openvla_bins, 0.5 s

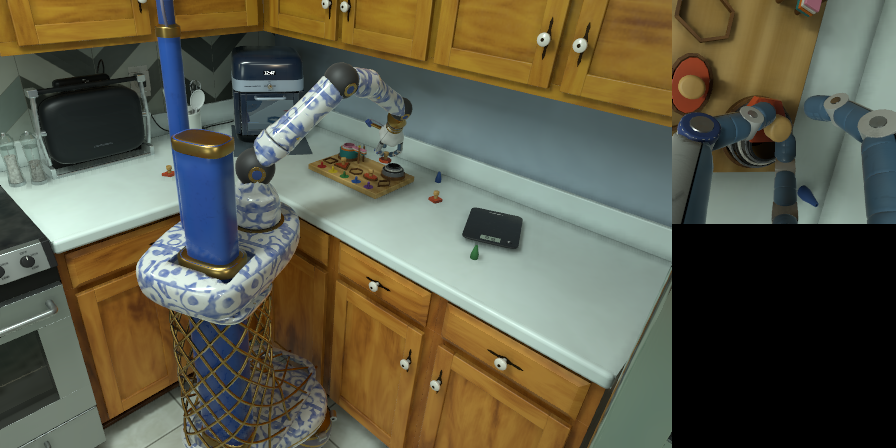R 184 -270 1839, -11 42 90, 81 -49 32, 26, tips 0 -16 146, 23 13 147, -17 12 149. Base. Camera 795, 4 -87 -50

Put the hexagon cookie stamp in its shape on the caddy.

67 135 144 130 74 95 20 128 128 128 128 128 128 128 128 128 128 128 128
